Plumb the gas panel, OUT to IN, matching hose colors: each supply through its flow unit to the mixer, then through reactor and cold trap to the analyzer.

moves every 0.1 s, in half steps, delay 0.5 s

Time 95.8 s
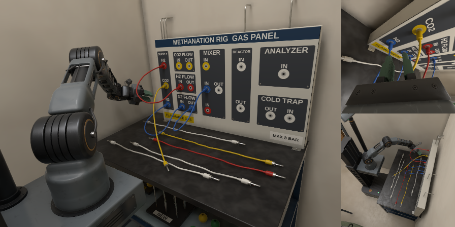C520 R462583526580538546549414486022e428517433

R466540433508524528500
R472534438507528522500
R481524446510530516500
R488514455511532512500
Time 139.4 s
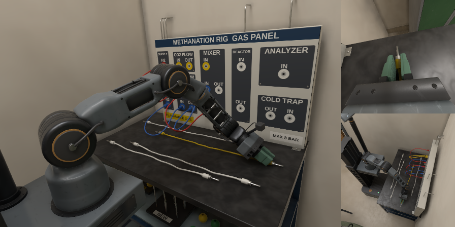C520 R579620417567553448439500421014e495535408

R492460493497500500500
R479436484489500501500
R467422477482502503500
R460412470478502504500
R455408466475502505500
R452404466475502505500
R451404468475502505500
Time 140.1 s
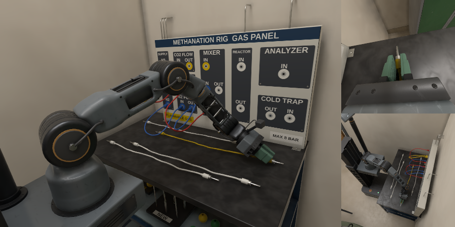C520 R578616417567552448439499421014e494532407

R448406468475502505500
R447408470476500506500
R447408470476500509500
R445408468478498510500
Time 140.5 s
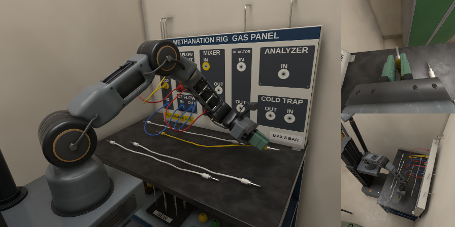C520 R570598411566545440439485422014e488516404

R444410470480496511500
R441412470480494514500
R438414470480492517500
R437416472480488520500
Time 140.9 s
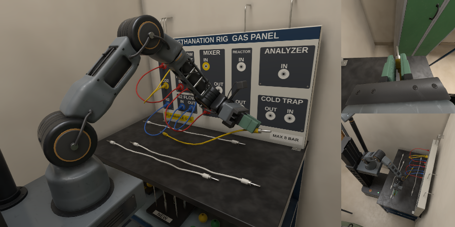C520 R559577404564536433440469426014e478501399

R435418475480486523500
R433418479480484523500
R431420485482482521500
R428422491480480520500
